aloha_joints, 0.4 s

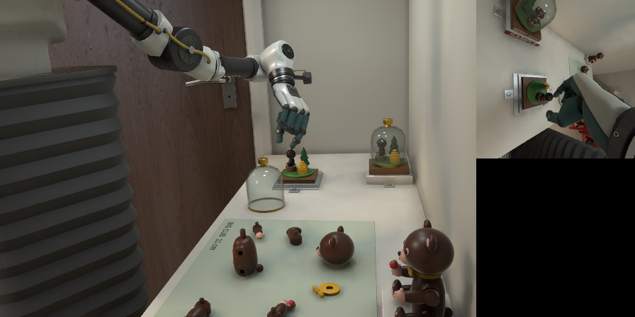R joints 47 -7 34 -31 -106 95, 508 -242 103, -34 16 -93, -16 -98 -11, 20, tips 15 22 124, 15 72 125, 7 43 74, -10 41 66, -21 39 59. Torso joints 441. Base. Camera -344 -1028 371, 64 73 -25, 73 -67 -9
[0.823, -0.116, 0.591, -0.544, -1.852, 1.656, 0.21, 0.015, 0.022, 0.124, 0.015, 0.072, 0.125, 0.007, 0.043, 0.074, -0.010, 0.041, 0.066, -0.021, 0.039, 0.059, 0.441, 0.000, 0.000, 0.000]

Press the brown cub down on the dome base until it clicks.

[0.839, -0.124, 0.526, -0.532, -1.814, 1.694, 0.21, 0.015, 0.022, 0.124, 0.015, 0.071, 0.125, 0.006, 0.043, 0.074, -0.010, 0.040, 0.066, -0.021, 0.039, 0.059, 0.441, 0.000, 0.000, 0.000]
